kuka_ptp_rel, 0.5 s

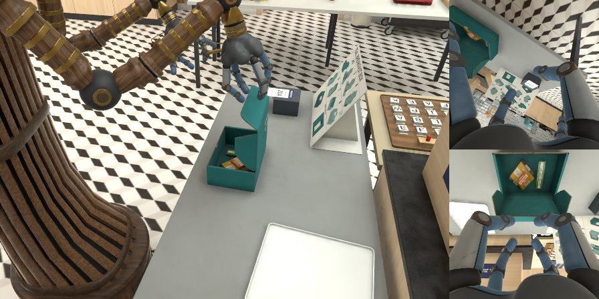R joints -15 28 -8 97 -6 -111 -13, 729 -46 315, 27 -7 -96, 82 53 20, 60, tips 0 -40 178, 40 2 179, -1 39 179, -39 1 179. L joints -5 -13 33 127 36 -90 -46, 528 356 237, 54 -27 -79, -69 40 -61, 61, tips 0 41 179, 146 0 157, 0 -40 179, -146 0 158. Torso joints 564. Base. Camera 663 -1034 841, -1 80 -60, 100 2 0

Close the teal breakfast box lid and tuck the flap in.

R: PTP_REL {A1 -0.74, A2 5.99, A3 4.63, A4 -9.23, A5 3.63, A6 -3.67, A7 -2.48}
R: GRIP(58.0)
R: SET_thumb({thumb_x 0.0, thumb_y 1.2, thumb_z -0.1})
R: SET_middle({middle_x 0.7, middle_y -1.5, middle_z 0.0})
L: PTP_REL {A1 -1.53, A2 8.62, A3 1.29, A4 -11.49, A5 5.37, A6 -4.63, A7 -14.31}
L: GRIP(61.1)
